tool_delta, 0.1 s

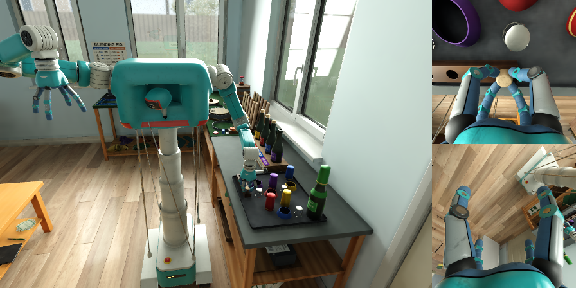R -510 245 744, 0 100 0, 99 0 14, 126, tips 0 -73 123, 72 0 123, 0 72 123, -72 0 123. L 176 750 1003, -1 100 2, 80 2 -59, 22, tips 0 19 121, 18 0 121, 0 -16 120, -17 0 121. Base. Camera 793, 1 44 90, 100 -2 0

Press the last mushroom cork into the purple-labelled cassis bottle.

R500500500500500500500t500500500i500500500m500500500r500500500 L500500488500500500485t500479488i472500481m500527482r528500481 B500500500
